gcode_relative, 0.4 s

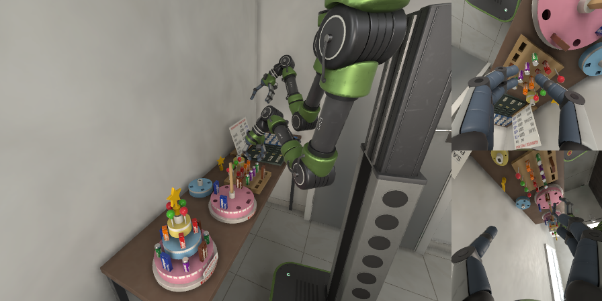R 409 -439 1262, 31 53 -79, -87 50 0, 100, tips 0 -59 146, 12 58 147, -12 58 147. L 375 -150 1030, 6 -17 -98, 94 34 0, 27, tips 0 22 146, 12 -22 147, -12 -21 147. Base. Camera 172 773 1514, 32 -85 -42, -94 -34 -5

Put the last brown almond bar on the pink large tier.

T1 G91 G1 X0.0 Y0.0 Z0.0 A0.0 B0.0 C0.0 S100.1
T2 G91 G1 X-14.0 Y-60.7 Z-33.5 A0.8 B0.2 C-15.3 S26.9
